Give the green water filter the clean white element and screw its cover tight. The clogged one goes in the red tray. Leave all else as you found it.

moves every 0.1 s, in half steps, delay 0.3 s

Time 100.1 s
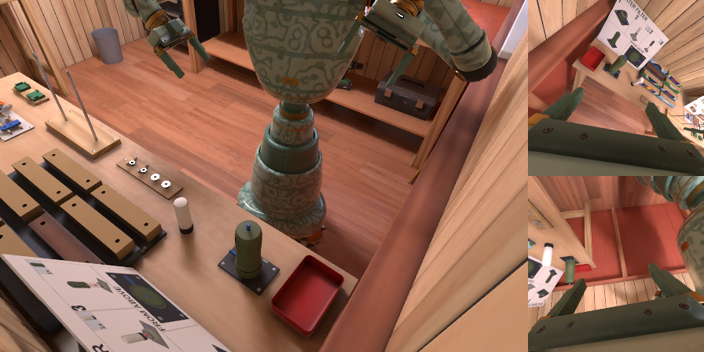C545 R456611464565566462547503588110e403590554 L555580408449567446414465538110e637591444

hold
R505498493510510498500
R513496479526524496500
R523494466544540493500
R530492454559558490500
R536490446563570490500
R539488443562574492500
R539486443560578493500
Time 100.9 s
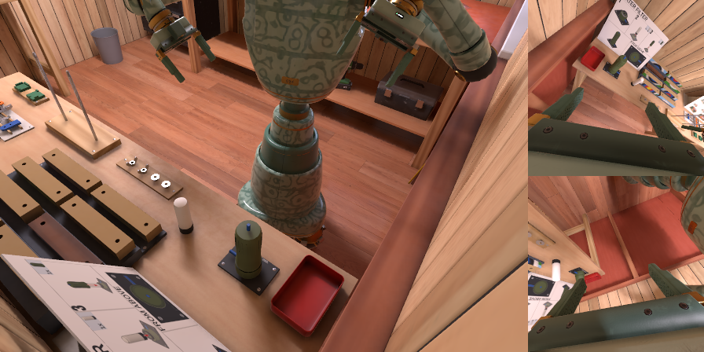C545 R460610459560572466565481574110e403592546 L555580408449567446414465538110e637591444

R537486444559580495500e538500379 L501498503
R537488444555582497500
R539488443551584498500
R539486443546588500500
R539486443544590504500
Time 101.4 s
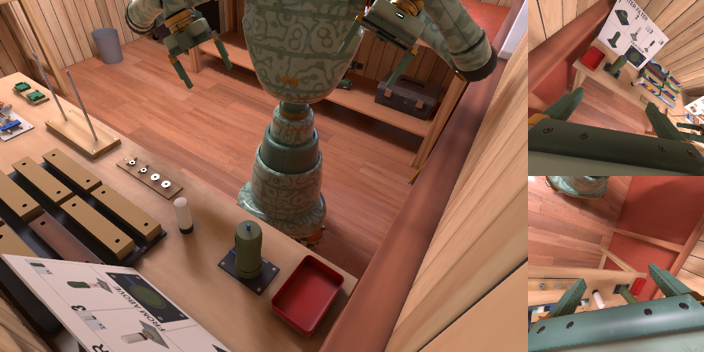C545 R471607443544586475588453494110e410596513 L555580408449567446414465538110e637591444

R539486445542590505500e552444418
R541486444536592507500e551430426
R539486445531592509500e557426433
R539484445528594510500e565426439
R537484444525592513500e572430448
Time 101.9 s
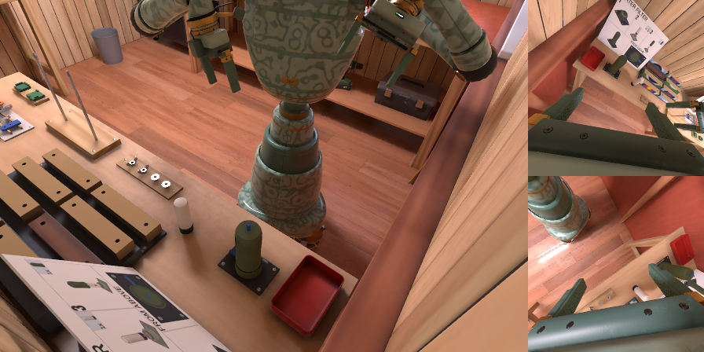C545 R482604428524596486549476416110e424587487 L555580408449567446414465538110e637591444

R536486446521590513500e582436450
R531488457514574513500e574448464
R524490469509554510500e560462476
R512494481504532506500e535478489
R503498493499512502500
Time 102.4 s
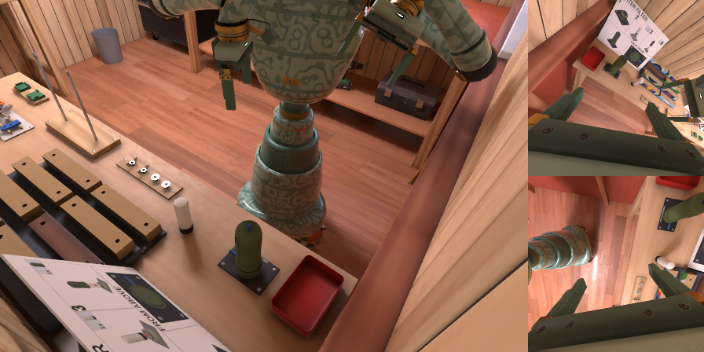C545 R492600414505600498469499405110e442567470 L555580408449567446414465538110e637591444

R501500498498502499500
hold
hold
hold
R499498502
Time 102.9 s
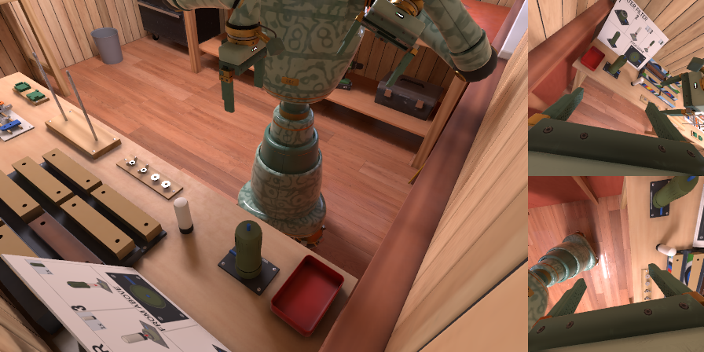C545 R495599410500600500450500414110e451561467 L555580408449567446414465538110e637591444

B501499501
B504497503
B506496506
B509494508
B511492510
B513491512
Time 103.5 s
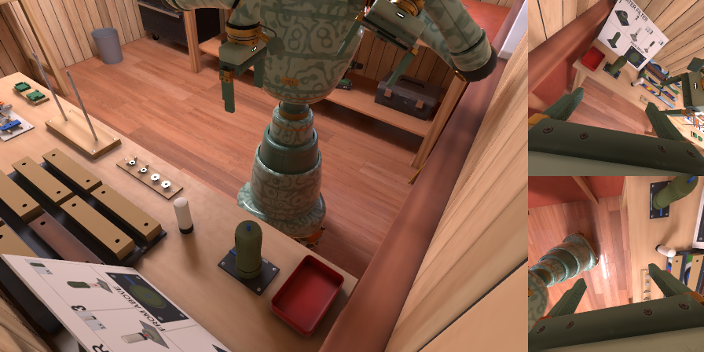C545 R495599409500600500451500413110e451562466 L555580408449567446414465537110e637591444

B516490514
B518488516
B519486517
B521485519
B523485521
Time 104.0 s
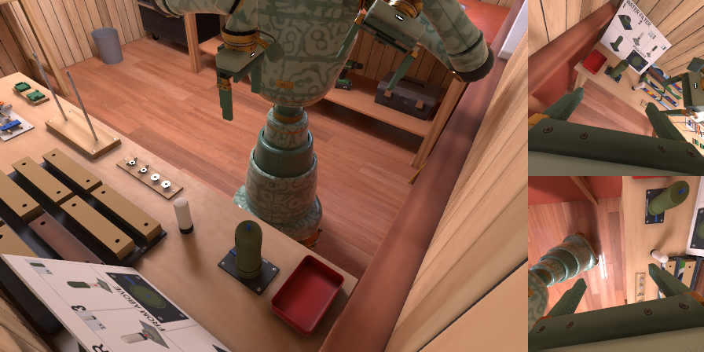C545 R494599402500600500455500411110e448562458 L554580403452567444412465533110e634591443

B524484522
B525483522
B527482523
B527481524
B528481525
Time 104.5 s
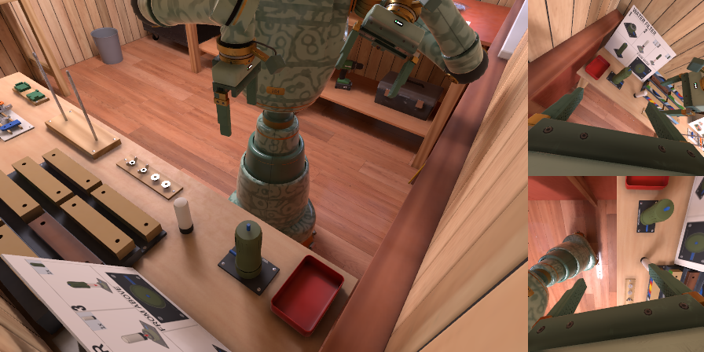C545 R493599389500600500462500408110e443562442 L553580395456567440410465527110e630591441

B528481526
B528481525
B528481525
B527482524
B527482524
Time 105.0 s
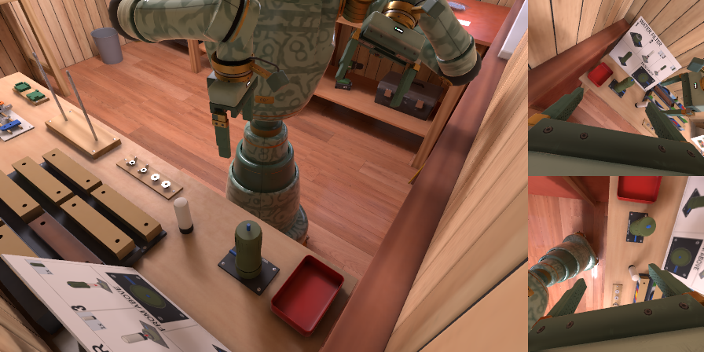C545 R492599374500600500470500405110e438562422 L551580386462567436408465518110e624591438

B526483523
B525483522
B524484521
B522485520
B520486518
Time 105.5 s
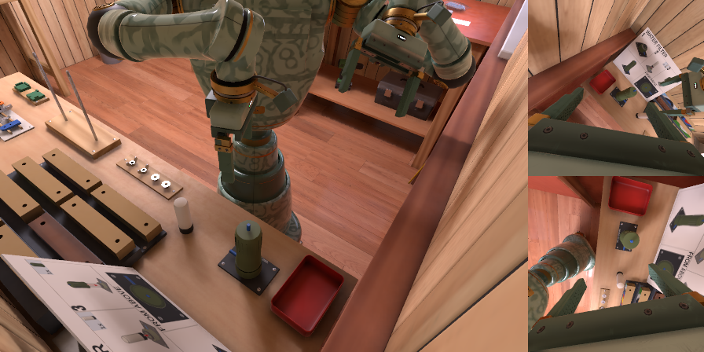C545 R494599359500600500479500402110e435562402 L551580376468567433407465510110e619591435

B518488516
B516489515
B514490513
B512492511
B509494508
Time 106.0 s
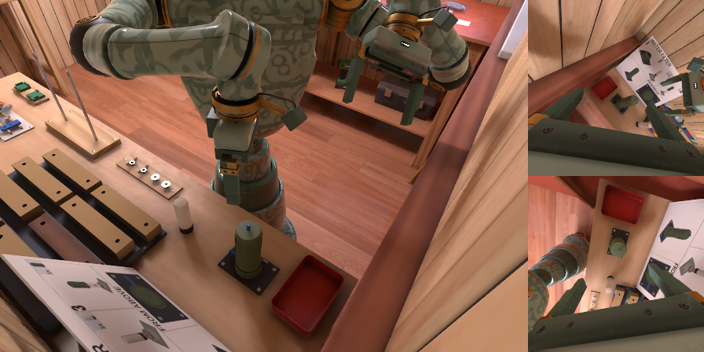C545 R495599348500600500486500401110e434562386 L552580369473567431406465503110e616591432

B506495506
B504497504
L499498502
hold
hold
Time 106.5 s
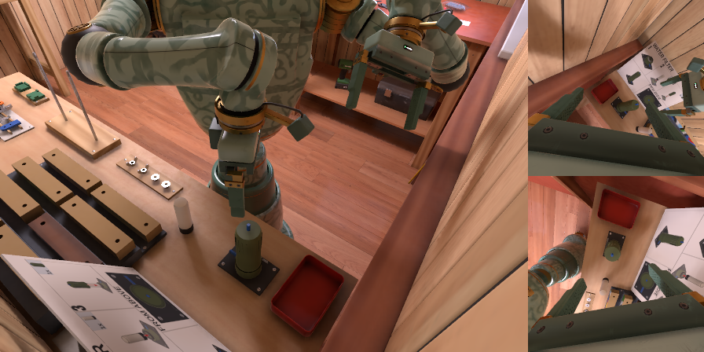C545 R497599343500600500489500401110e434562378 L553580366475567430406465500110e614591431

hold
hold
R501520503500508500500
R502542505500516500500
R501564507500524500500
R501580509500530500500e492550499
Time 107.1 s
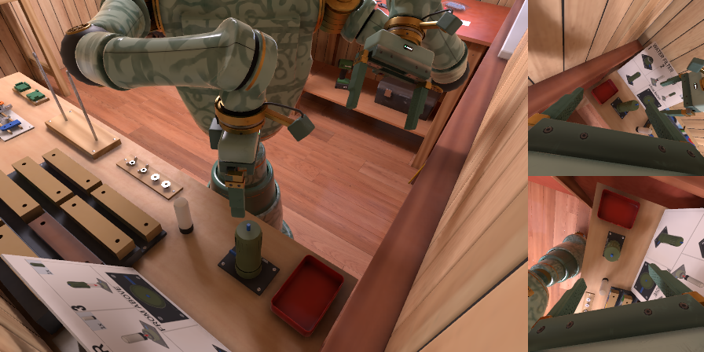C545 R497599343500600500489500401110e434562378 L553580365475567430406465500110e614591431

R502590512500532500500
R503592512500534500492
R502592510500534500500
R501594507500534500485
R501590503500532500500
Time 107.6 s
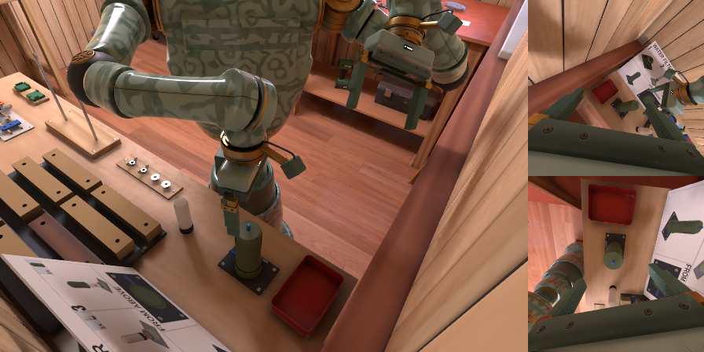C545 R497617345500600500467500406110e432574378 L553580365475567430406465500110e614591431

R501580503500530500493
R499560502500522500500
R497542501500516500500
R499522502
hold
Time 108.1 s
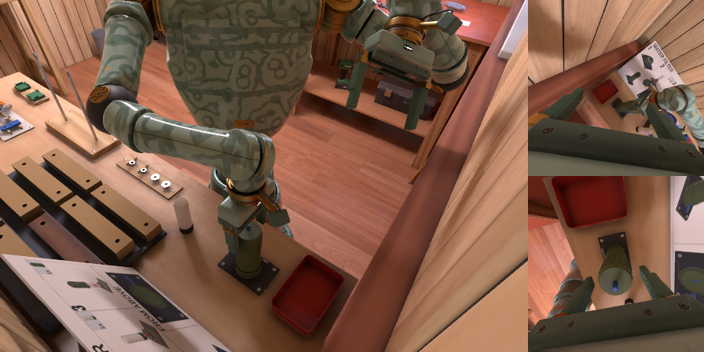C545 R498641346500600500440500420080e433590381 L553580365475567430406465500110e614591431

hold
R500498500
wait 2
R503498499500500500460
R503498497500500500460
R503500499500496500460
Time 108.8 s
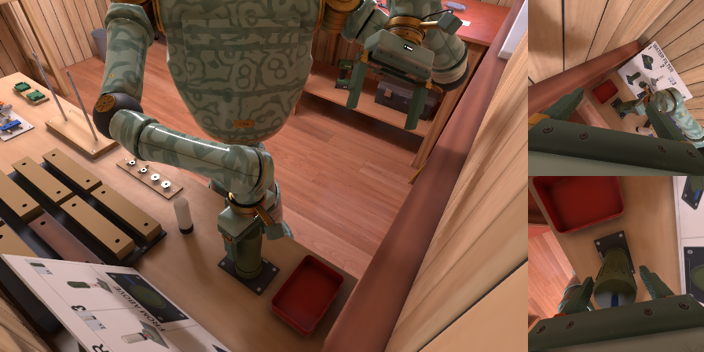C545 R498647346500600500434500425080e434594382 L553580365475567430406465500110e614591431

R501500498498486499490
R501500498498448499490
R502500501498410499490
R502500501498392499500e497466488
R502500501498388499500
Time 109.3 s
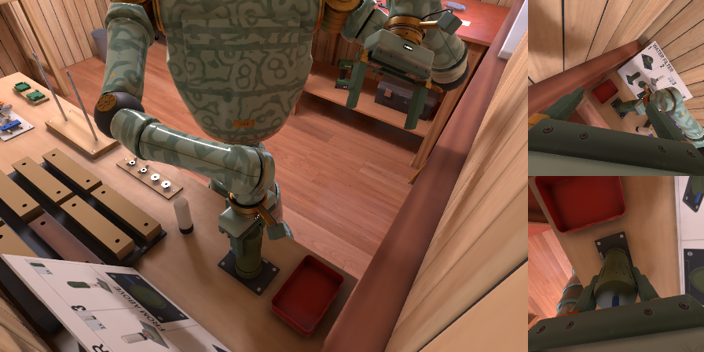C545 R498647346500600500437500422054e434594382 L553580366475567430406465500110e614591431

R502500501498388499500
R502500501498390499500
R502500501498392499500
R503500503499390497500
R503500503499390497500
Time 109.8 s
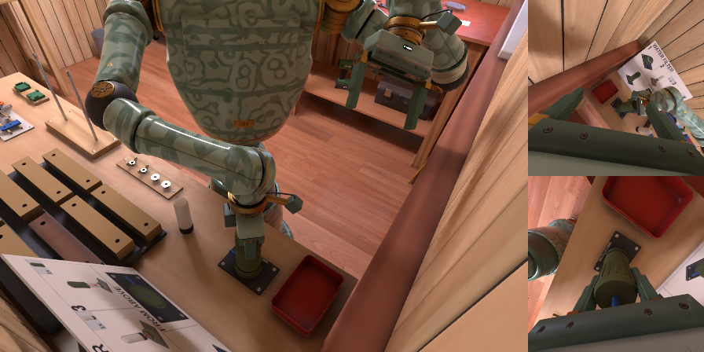C545 R498647345499600500526500403054e434586379 L553580365475567430406465500110e614591431

R503500503499390497500
R503500503499390497500
R503500503499390497500
R503500503499390497500
R502500505502390496500
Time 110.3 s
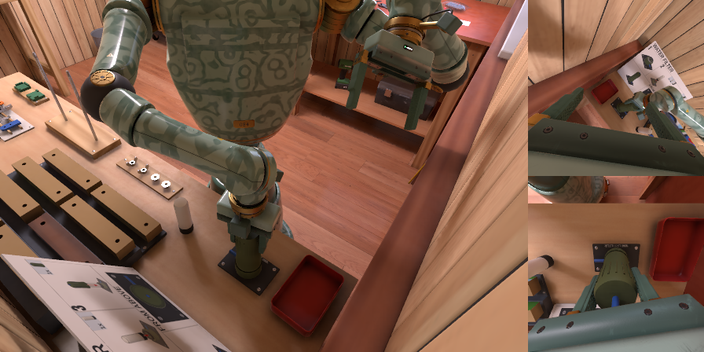C545 R498647345498600500596502471054e434581378 L553580365475567430406465500110e614591431

R502500505502392496500
R502500505502392496500
R502500505502390496500
R502500505502390496500
R502500505502390496500
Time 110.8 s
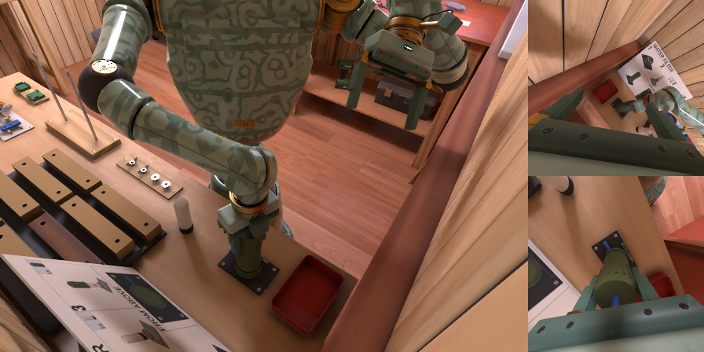C545 R498647345498600499575502566054e435576378 L553580365475567430406465500110e614591431

R502500505503390497500
R502500505503392497500
R502500505503390497500
R502500505503390497500
R502500505503390499500
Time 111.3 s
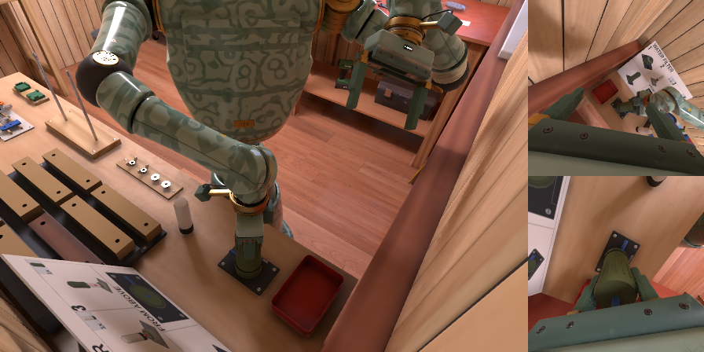C545 R498647345498600498482501598054e436572378 L553580365475567430406465500110e614591431

R502500505503392499500e500502500
R502500505503400499513
R503500503503442499500
R503500503503490499500
R499498502503546499500
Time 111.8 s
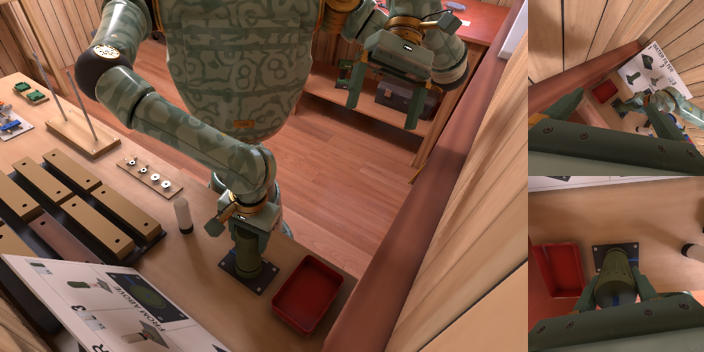C545 R498647345499600498407499536054e436570378 L553580365475567430406465500110e614591431

R497498501502588501500
R497500501502608501500
R500500500500608500500
R500498500499608502500
R499498502499608502500
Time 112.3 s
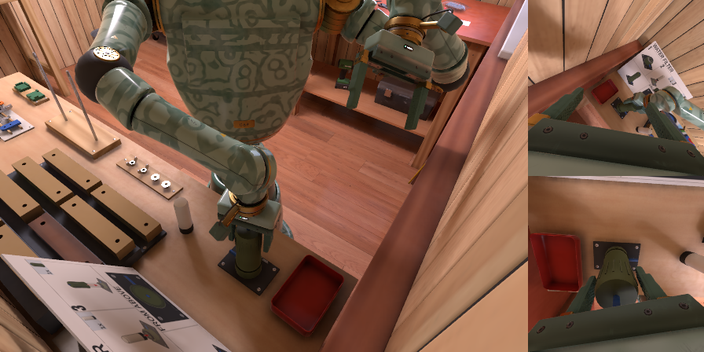C545 R498647346499600500410499543067e436571378 L553580365475567430406465500110e614591431

R499500502500608500500
R500500500500608500500
R500498500502608501500
R500498500500608500500
R499500502500610500500
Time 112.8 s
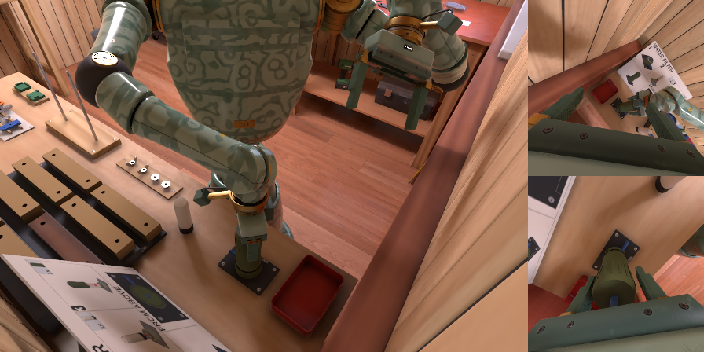C545 R498647346499600499489500599067e435573378 L553580365475567430406465500110e614591431

R499500502500608500500e497520501
R500500500502606501500
R500500500502608501500
R500498500499608502500
R499498502499606502500
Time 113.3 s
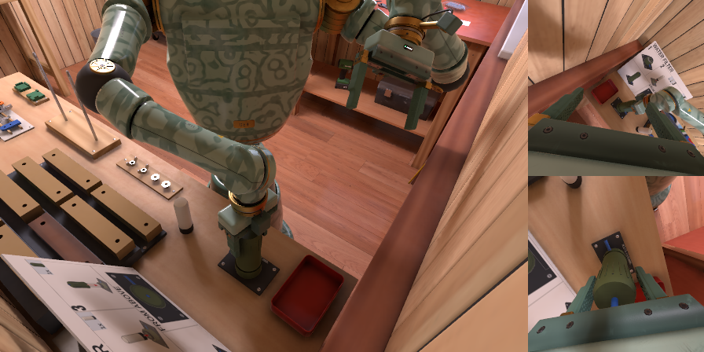C545 R498647346500600500579500562067e434577378 L553580365475567430406465500110e614591431

R497500501500608500500
R498500499500610500500
R500500500502610501500
R500498500502606501500e500524504
R500500500500606500500
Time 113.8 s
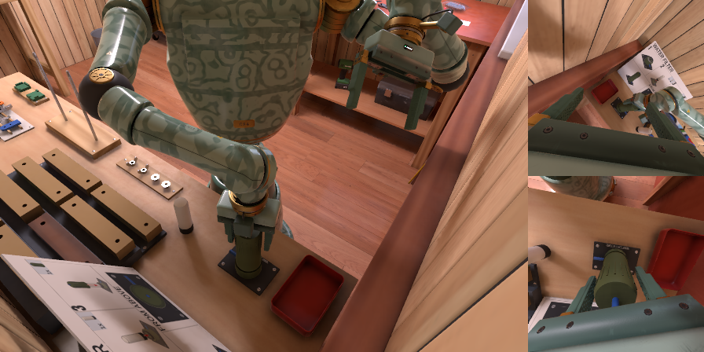C545 R498647346500600499594500467067e433581378 L553580365475567430406465500110e614591431

R500500500499608502500
R499498502500608500500
R499498502500600500500
R498500499500562500500
R500500500
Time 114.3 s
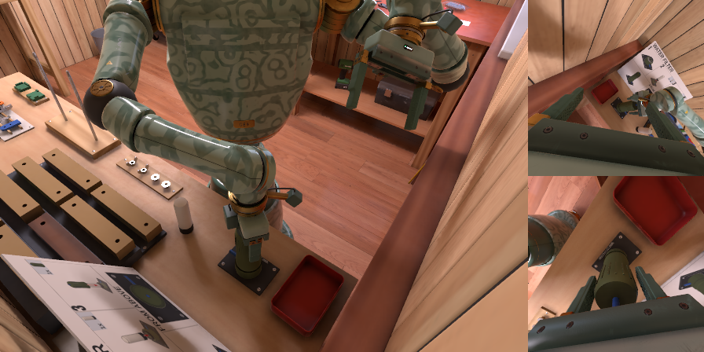C545 R498647345499600500521500402067e433586379 L553580365475567430406465500110e614591431

R499500502502504501500
hold
hold
hold
hold
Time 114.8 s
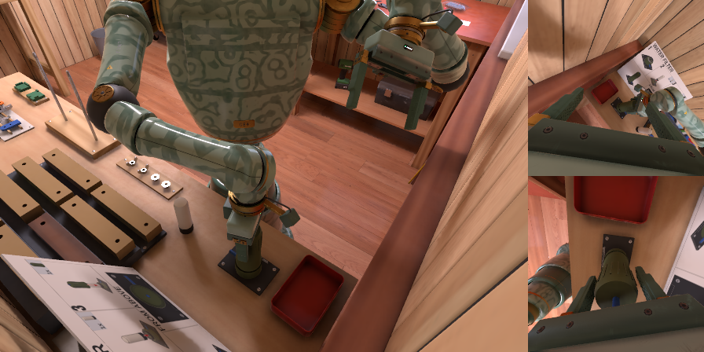C545 R498647345499600500473500404067e434589380 L553580365475567430406465500110e614591431

R500500500498494499460
R500500500498484499460
R499498502500450500460
R499498502500412500490
R499498502500396500490
R499498502500392500490
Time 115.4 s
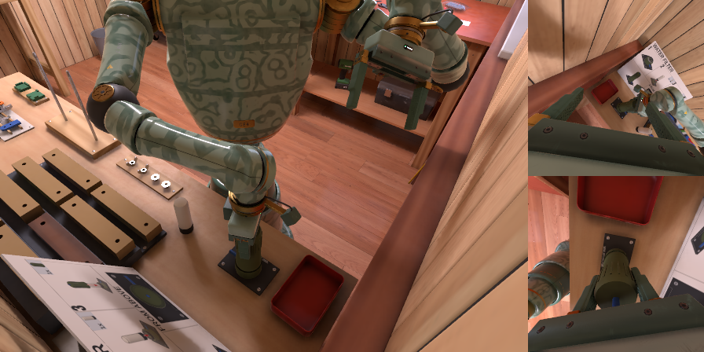C545 R498647345499600500483499401054e433589380 L553580365475567430406465500110e614591431

R499498502500392500500
R499498502500392500500
R501498503498392499500
R502498501499392497500
R502498501499392497500
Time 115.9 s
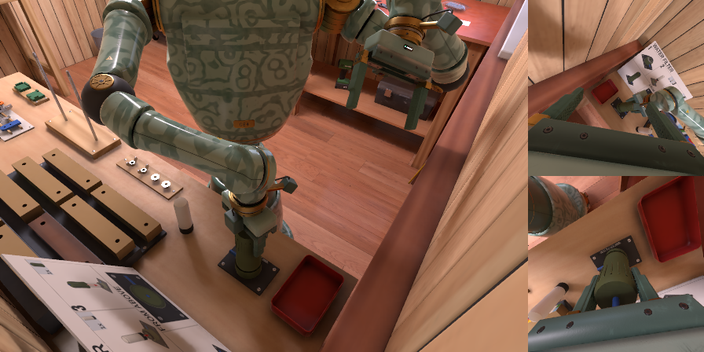C545 R498647345499600500572501431054e433583379 L553580365475567430406465500110e614591431

R502498501499392497500
R502498501499392497500
R502498501499390497500
R504498502499392497500
R504498502499390497500
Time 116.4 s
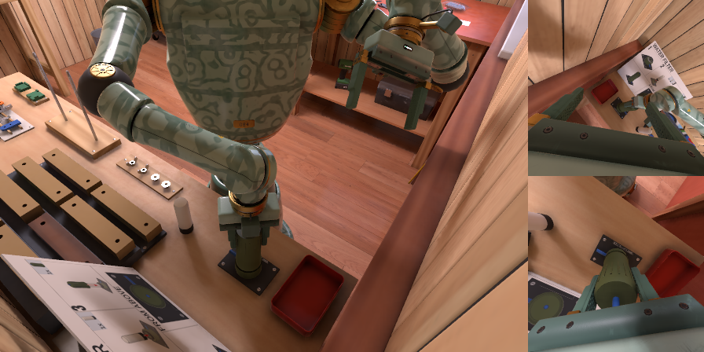C545 R498646345498600500597502524054e434578378 L553580365475567430406465500110e614591431

R503498503502392496500
R503498503502392496500
R505498504502392496500
R505498504502392496500
R505498504502392496500e498500499
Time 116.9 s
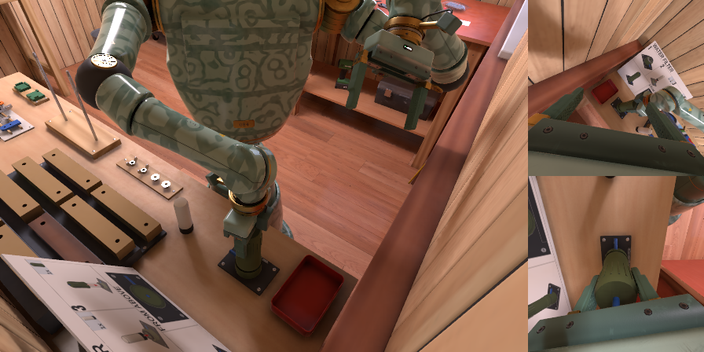C545 R498646345498600499531502595054e435574378 L553580365475567430406465500110e614591431

R505498504502392496500
R504498506502392496500
R504498506503392497500
R504498506503392497500
R504498506503400497513
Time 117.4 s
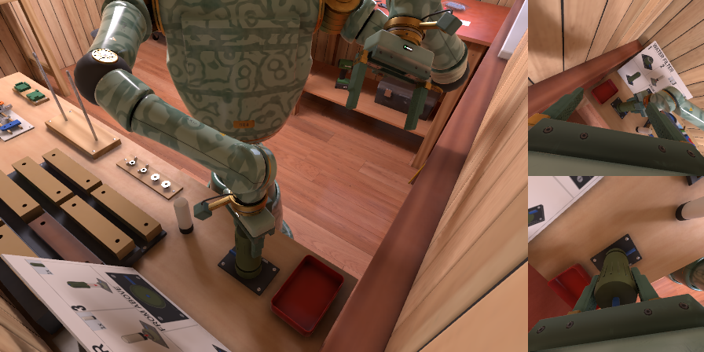C545 R498646345498600498435500576054e436572377 L553580365475567430406465500110e614591431

R504498506503442497500
R502498505503492499500
R499500502503548499500
R500500500502588501500
R498500499500606500500
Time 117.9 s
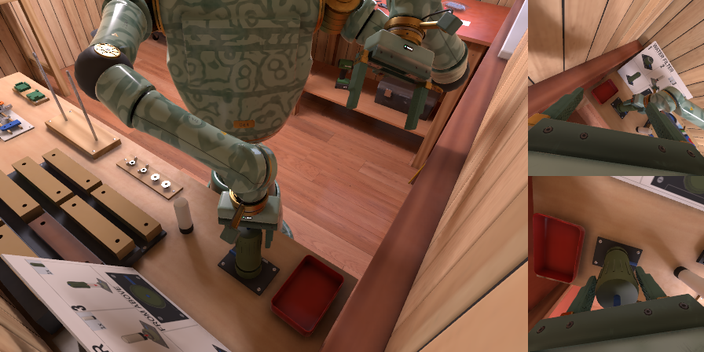C545 R499646346499600499401499511067e436569378 L553580365475567430406465500110e614591431

R499500502500608500500
R499498502500608500500
R500498500502608501500
R500500500502608501500
R500500500500608500500e496516500
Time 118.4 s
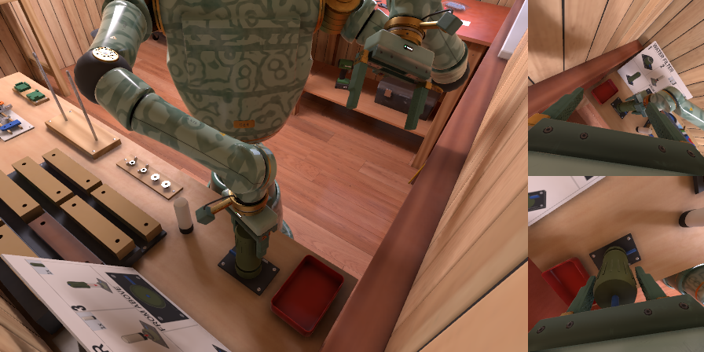C545 R499646346499600500442500581067e436571378 L553580365475567430406465500110e614591431

R497500501499608502500
R499498502499608502500
R499498502500608500500
R500500500500608500500
R500500500502608501500
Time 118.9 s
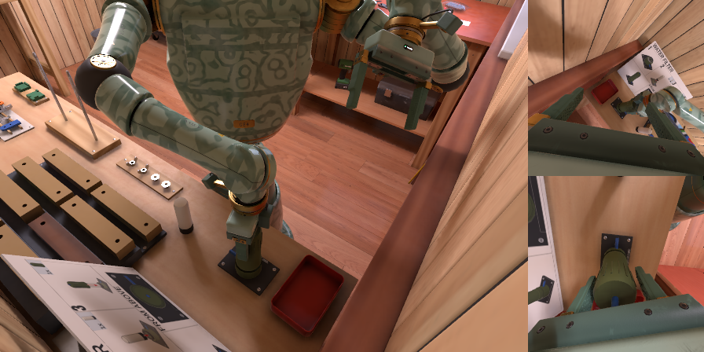C545 R498646345499600500538501592067e435574378 L553580365475567430406465500110e614591431

R500498500502608501500
R500498500500608500500e495520502
R499500502499608502500
R499500502501606503500
R500498500500608500500
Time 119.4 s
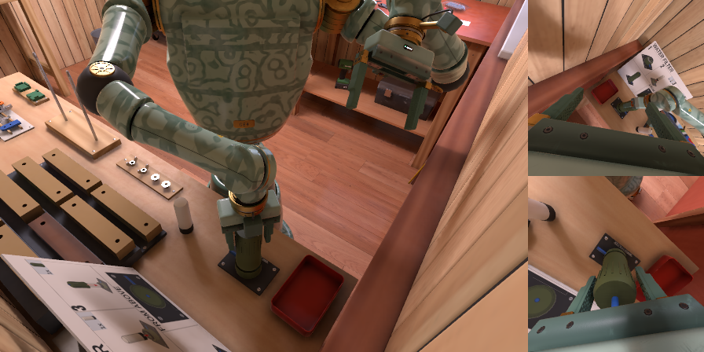C545 R498646345500600500599500516067e434577378 L553580365475567430406465500110e614591431

R500500500500610500500
R497500501500606500500
R498498499500606500500
R500500500502608501500
R500500500502608501500
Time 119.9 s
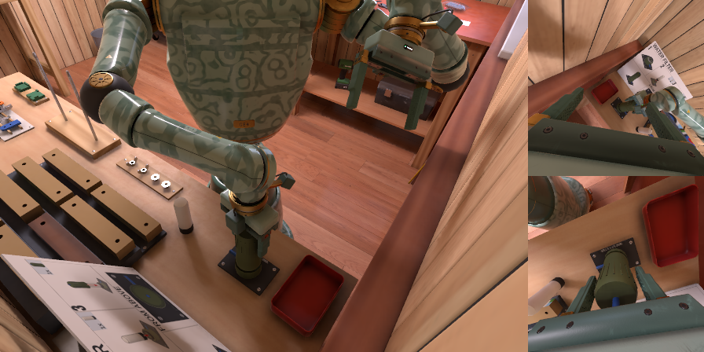C545 R498646345500600500566500425067e433582379 L553580365475567430406465500110e614591431

R499500502500600500460e502524505
R499498502500560500460
R499500502500508500460
R499500502500452500490
R499500502500410500490
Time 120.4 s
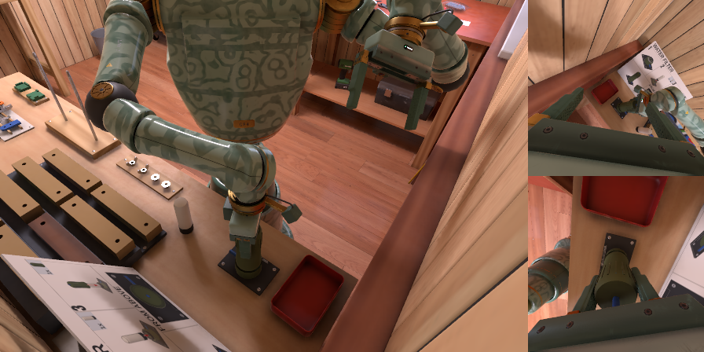C545 R498646345500600500478500402054e433587380 L553580365475567430406465500110e614591431

R499500502500394500490
R499500502500392500500
R499500502498392499500
R499500502498392499500
R501500503498390499500
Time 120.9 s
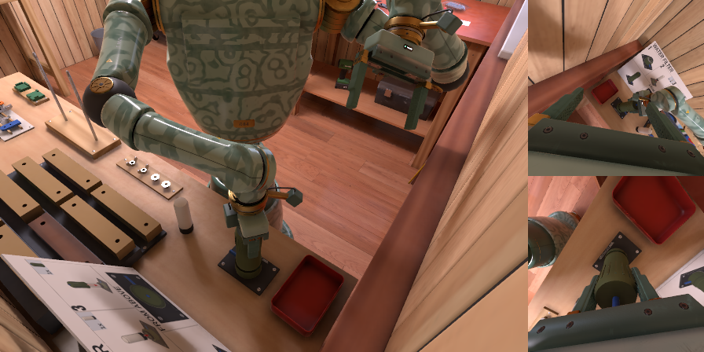C545 R498646345499600500539500408054e433585379 L553580365475567430406465500110e614591431

R502500501498392499500
R502500501499392497500
R502500501499390497500
R502500501499390497500
R502500501499392497500
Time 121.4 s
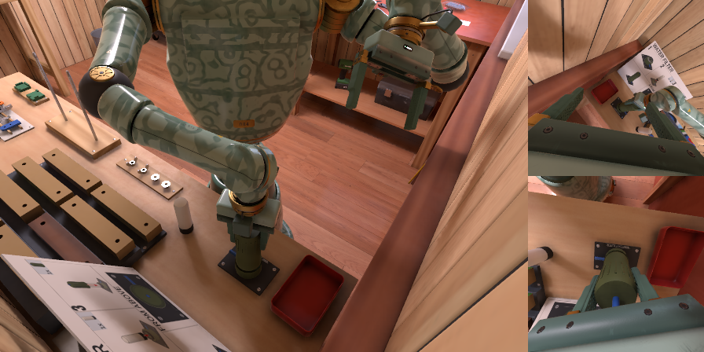C545 R498646345499600500599501483054e434579378 L553580365475567430406465500110e614591431

R504500502500392496500
R504500502500394496500
R503500503502392496500
R503500503502390496500
R505500504502390496500
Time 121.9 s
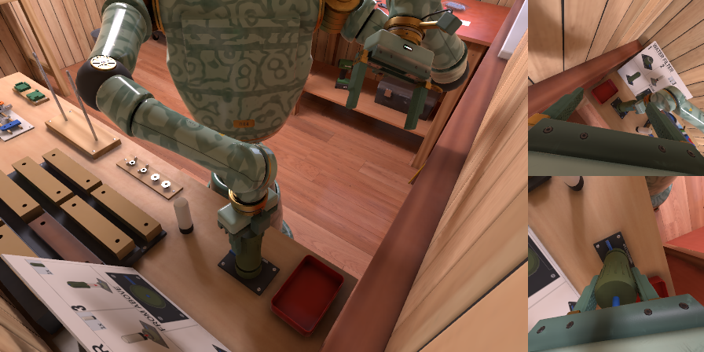C545 R498646345498600499566502575054e435575378 L553580365475567430406465500110e614591431

R505500504502392496500
R505500504502392496500
R505500504502390496500e498500499
R504500506503390497500
R504500506503392497500
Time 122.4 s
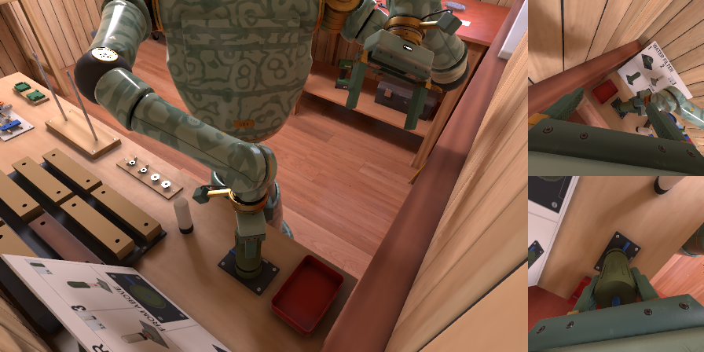C545 R498645345498600498471501596054e436571378 L552580365475567430406465500110e614591431

R504500506503394497500
R504500506503398497500
R504500506503436497500
R504500506503478499500
hold
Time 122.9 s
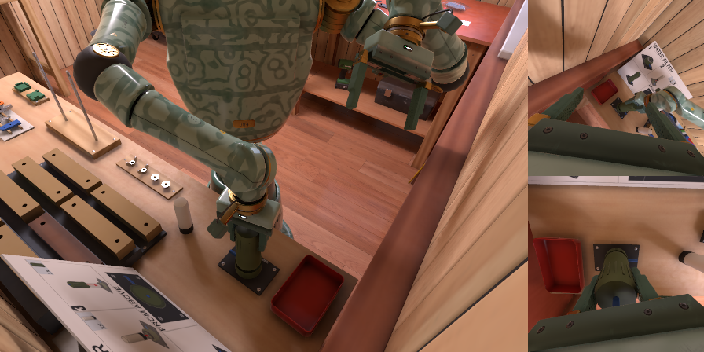C545 R498645345499600498404499527054e436569378 L553580365475567430406465500110e614591431

hold
R499498502500500500500
hold
hold
hold
R499498502500500500500
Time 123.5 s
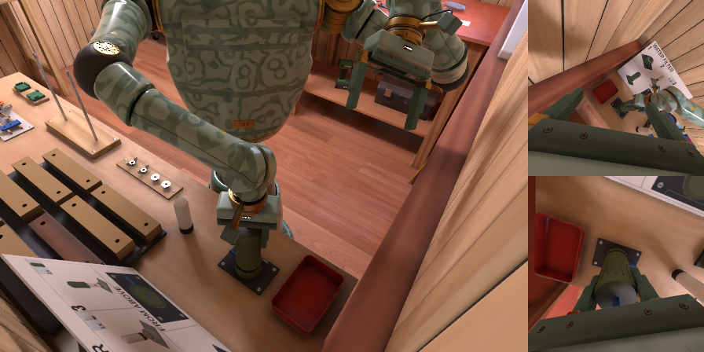C545 R498645345499600498400499508054e436568378 L553580365475567430406465500110e614591431

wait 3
R500500504503506499513
R502500505503516499500
R502500505503552499500
R501498503502588501500
R500498500502606501500
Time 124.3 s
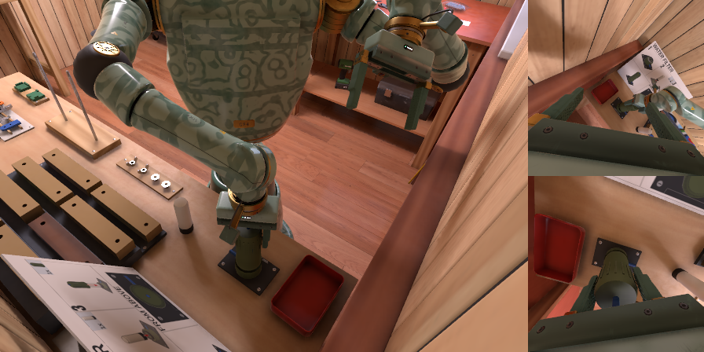C545 R498646345499600499401499511067e436569378 L553580365475567430406465500110e614591431

R500498500500608500500
R500500500500608500500
R499500502500608500500
R497500501500610500500
R498498499500608500500
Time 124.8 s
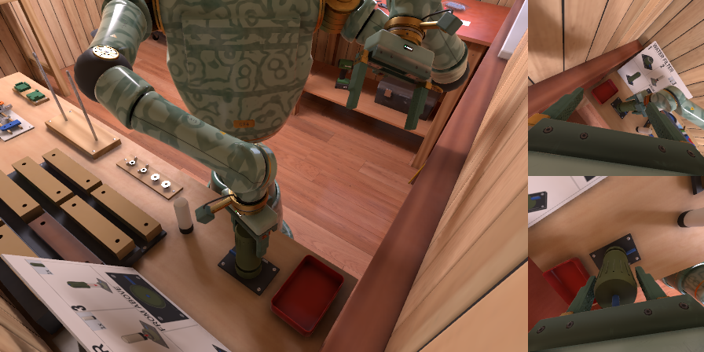C545 R498645345499600500442500581067e436570378 L553580365475567430406465500110e614591431

R500498500502606501500
R500500500501608503500
R502500501499608502500e497518501
R499500502500608500500
R499500502500608500500
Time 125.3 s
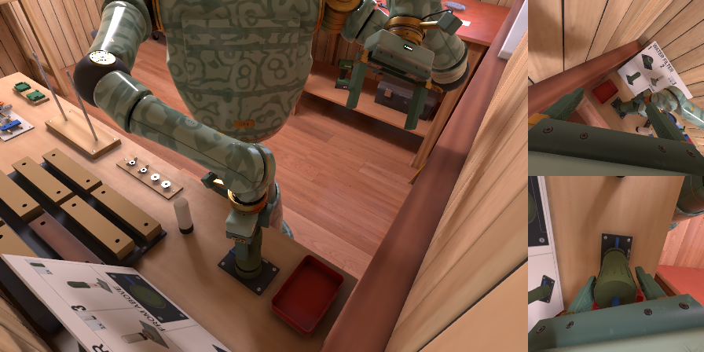C545 R498645345499600500538500592067e435573378 L553580365475567430406465500110e614591431

R500498500500608500500
R500498500502608501500
R499500502502608501500
R500500500499608502500
R498500499499608502500
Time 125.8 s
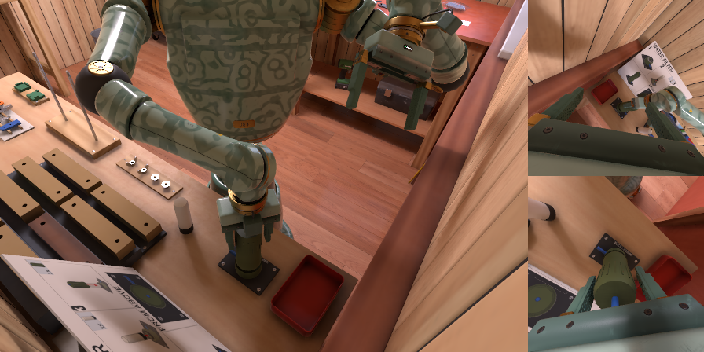C545 R498645345500600500599500516067e434577378 L553580365475567430406465500110e614591431

R500498500500608500500
R499498502502608501500
R499500502502608501500
R500500500500606500500e500524504
R498498499500608500500
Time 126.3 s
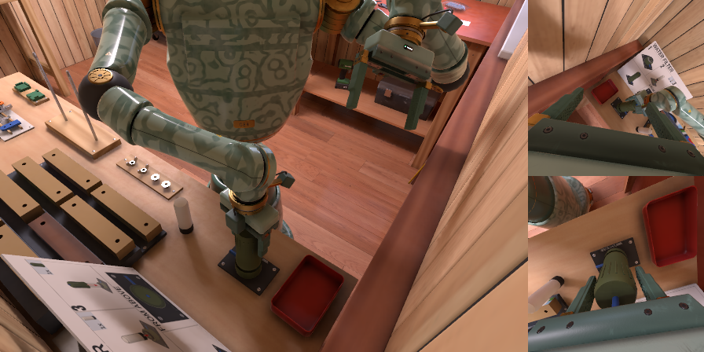C545 R498645345500600499566500425067e433581378 L553580365475567430406465500110e614591431

R497498501500600500460
R499500502500558500460
R502500501500508500460
R502500501500452500490
R502500501500412500490
